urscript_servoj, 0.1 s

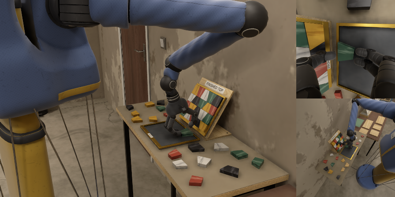R joints 85 41 -125 126 -64 -43 11, 564 -242 34, 30 -11 -95, -89 32 -31, 51, tips 0 -38 161, 15 35 162, -15 35 162. Torso joints 841. Base. Camera -412 -1162 669, 60 73 -33, 76 -64 -4
servoj([1.4758, 0.7200, -2.1785, 2.1998, -1.1101, -0.7559, 0.1947])
rq_move(170)
set_thumb([0.000, -0.038, 0.161])
set_index([0.015, 0.035, 0.162])
set_middle([-0.015, 0.035, 0.162])
set_torso([0.841])
set_base([0.000, 0.000, 0.0000])

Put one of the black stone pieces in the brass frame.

servoj([1.5016, 0.7631, -2.1401, 2.1982, -1.1066, -0.5810, 0.1821])
rq_move(176)
set_thumb([0.000, -0.035, 0.160])
set_index([0.015, 0.033, 0.162])
set_middle([-0.015, 0.033, 0.162])
set_base([0.000, 0.000, -0.0002])
